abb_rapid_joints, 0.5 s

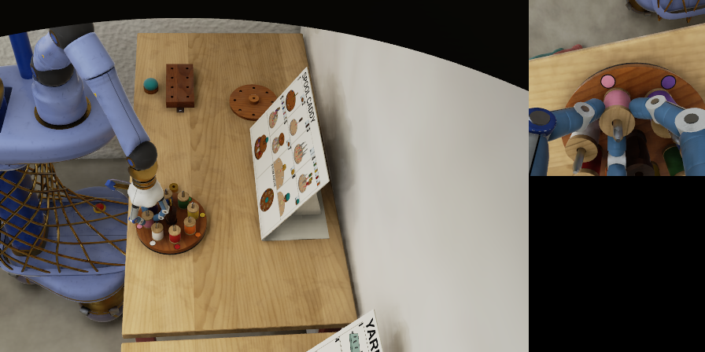R joints 59 32 8 113 -8 35 -96, 318 -337 64, 0 -1 -100, 64 77 -1, 26, tips 0 -21 146, 19 10 146, -18 10 146. Torso joints 534. Base. Camera 464 -1356 1512, 10 62 -78, 100 -6 7
MoveAbsJ [58.5,32.1,7.6,113.4,-8.0,34.8,-95.8], vmax, fine, tool0;
g_MoveTo 26.2;
Set_thumb [0.0,-21.1,146.1];
Set_index [19.0,10.4,146.0];
Set_middle [-17.8,10.1,146.2];
Set_torso [533.7];
Set_base [0.0,0.0,0.0];

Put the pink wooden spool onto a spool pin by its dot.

MoveAbsJ [58.5,32.3,7.6,113.2,-8.0,34.7,-95.8], vmax, fine, tool0;
g_MoveTo 32.9;
Set_thumb [0.0,-24.0,146.4];
Set_index [22.7,12.3,146.4];
Set_middle [-21.1,11.8,146.5];
